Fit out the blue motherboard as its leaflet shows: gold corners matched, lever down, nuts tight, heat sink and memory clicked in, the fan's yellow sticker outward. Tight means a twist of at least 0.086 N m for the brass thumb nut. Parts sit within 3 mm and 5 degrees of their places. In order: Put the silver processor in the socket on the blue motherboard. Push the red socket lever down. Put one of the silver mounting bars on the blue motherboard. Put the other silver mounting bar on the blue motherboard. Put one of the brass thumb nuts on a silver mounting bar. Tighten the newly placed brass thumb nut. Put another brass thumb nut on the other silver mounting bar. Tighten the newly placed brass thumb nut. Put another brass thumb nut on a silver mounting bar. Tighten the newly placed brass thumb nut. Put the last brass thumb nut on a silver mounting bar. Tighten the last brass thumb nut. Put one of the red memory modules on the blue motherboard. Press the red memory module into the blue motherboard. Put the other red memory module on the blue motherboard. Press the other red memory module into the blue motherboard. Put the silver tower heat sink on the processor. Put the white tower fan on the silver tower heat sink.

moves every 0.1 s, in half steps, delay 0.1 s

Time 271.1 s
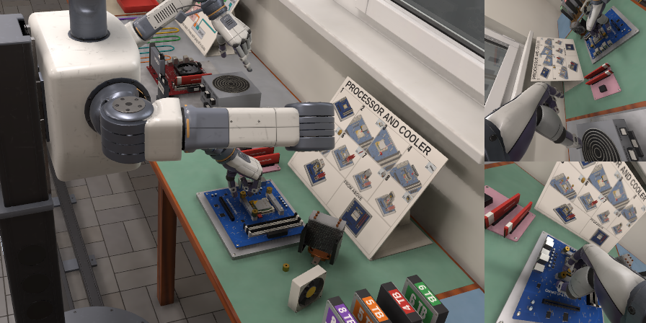C535 R524738568500600500592500538012t515527625i515566626m506543574r490540566l479539560e549648504 L515690659525594523431500573065t515507624i515399625m506456574r490460566l479461560e425693666

R501500502500448500500
R503500503500464500500e505494462
R504498501500480500500
hold
hold
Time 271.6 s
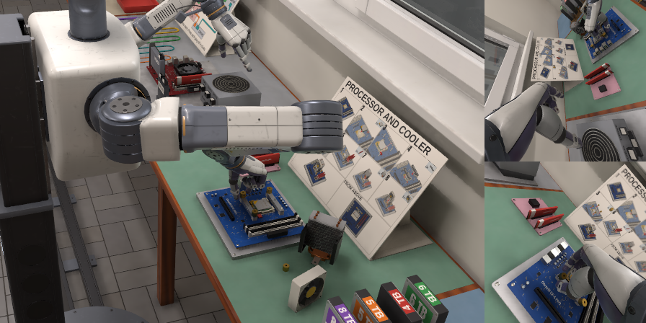C535 R524738568500600499573500569012t515527625i515566626m506543574r490540566l479539560e550645497 L515690659525594523431500573065t515507624i515399625m506456574r490460566l479461560e425693666

hold
hold
hold
hold
Rt500507500i501494500
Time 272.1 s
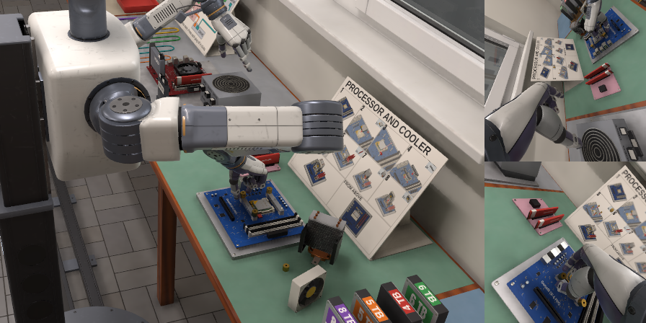C535 R524738568500600499573500568012t515528625i515566626m506543574r490540566l479539560e550645497 L515690659525594523431500573065t515507624i515399625m506456574r490460566l479461560e425693666

hold
Rt500507500i501494500
Rt500506500i500494500
Rt500501499i500494500
Rt500506498i500495498
